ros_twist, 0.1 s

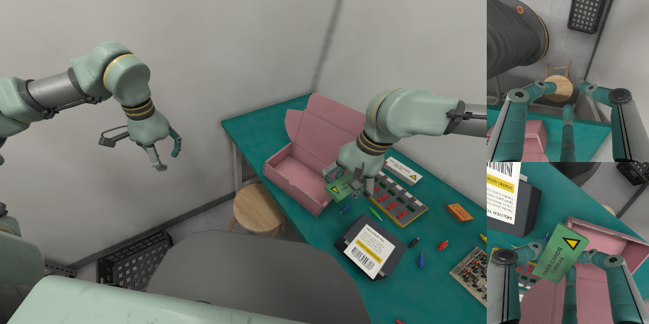R 427 -208 947, 3 4 -100, 78 63 5, 42, tips 0 -44 147, 13 16 142, -17 16 143. L 408 283 989, 0 0 -100, 20 98 0, 41, tips 0 29 146, 25 -14 146, -24 -14 146. Base. Head 9 49. Camera 102 11 1375, 64 10 -76, 15 -99 0

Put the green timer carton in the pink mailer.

right_twist: {linear: {x: 0.000, y: 0.000, z: 0.000}, angular: {x: 0.00, y: 0.00, z: 0.00}}
right_gripper: {position: 0.027}
right_thumb: {thumb_x: 0.000, thumb_y: 0.000, thumb_z: 0.000}
right_index: {index_x: 0.000, index_y: 0.000, index_z: 0.000}
right_middle: {middle_x: 0.000, middle_y: 0.000, middle_z: 0.000}
left_twist: {linear: {x: 0.000, y: 0.000, z: 0.000}, angular: {x: 0.00, y: 0.00, z: 0.00}}
left_gripper: {position: 0.042}
left_thumb: {thumb_x: 0.000, thumb_y: 0.000, thumb_z: 0.000}
left_index: {index_x: 0.000, index_y: 0.000, index_z: 0.000}
left_middle: {middle_x: 0.000, middle_y: 0.000, middle_z: 0.000}
cmd_vel: {linear: {x: 0.033, y: -0.089}, angular: {z: 0.43}}
head: {pan: 0.00, tilt: 0.00}
